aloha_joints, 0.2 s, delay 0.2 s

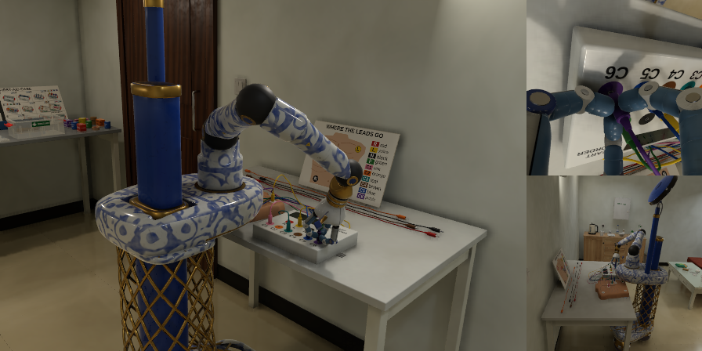R joints 121 65 59 115 -47 58 -108, 193 -296 61, 10 40 -91, 25 88 41, 8, tips 0 -9 130, 12 6 132, -12 5 132. Torso joints 591. Base. Camera -835 -1047 614, 69 67 -28, 70 -71 3
[2.108, 1.135, 1.034, 2.008, -0.829, 1.016, -1.888, 0.05, 0.000, -0.009, 0.130, 0.012, 0.006, 0.132, -0.012, 0.005, 0.132, 0.591, 0.000, 0.000, 0.000]

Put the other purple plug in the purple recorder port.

[2.108, 1.137, 1.033, 2.009, -0.829, 1.016, -1.888, 0.11, 0.000, -0.014, 0.130, 0.016, 0.008, 0.132, -0.014, 0.007, 0.132, 0.591, 0.000, 0.000, 0.000]
